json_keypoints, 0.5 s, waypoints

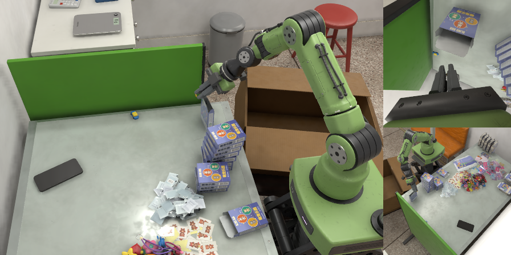R 342 -418 924, 65 -15 -74, -33 82 -46, 9. Camera 545 588 1836, -12 -68 -73, -99 16 1
{"arm": {"points": [263.8, -400.1, 1012.7, 347.1, -430.0, 930.4, 337.5, -406.2, 917.1]}}

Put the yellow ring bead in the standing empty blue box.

{"arm": {"points": [216.3, -445.9, 1009.3, 290.4, -450.8, 914.1, 286.5, -424.9, 913.4]}}
